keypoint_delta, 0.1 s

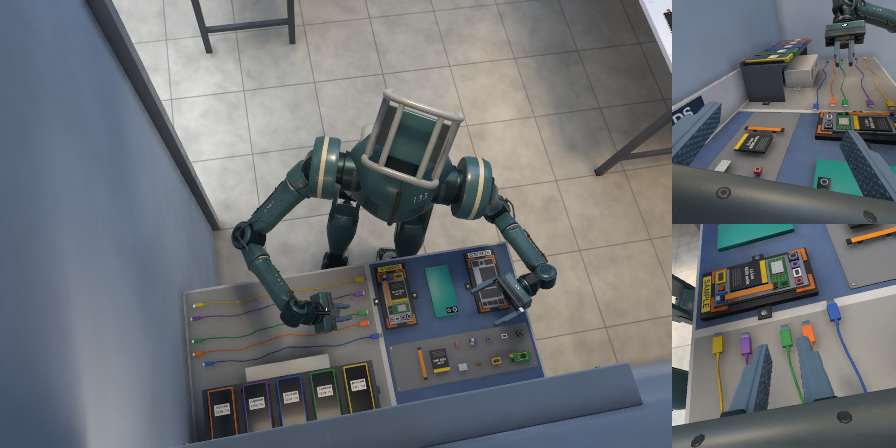R 108 1559 263, 74 67 13, 17 0 -98, 24. L 523 1515 276, -90 7 -44, -39 35 85, 110. Base. Camera 2515, 5 94 33, 100 -5 0

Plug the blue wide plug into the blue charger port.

R506507489500500501500500501 L500500500 B500500500
